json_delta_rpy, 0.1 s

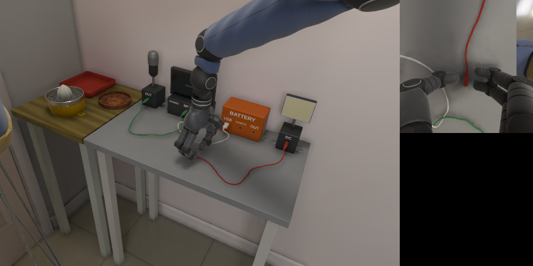R 657 -118 821, -1 0 -100, -100 1 1, 28, tips 0 -26 158, 15 24 160, -15 25 160. Base. Camera 79 -598 1415, 64 52 -57, 67 -74 8

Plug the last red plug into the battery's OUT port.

{"arm": {"position": {"x": -0.3, "y": -0.1, "z": -2.0}, "rotation": {"roll": 0.1, "pitch": 0.1, "yaw": 0.5}, "grip": 0.18}}
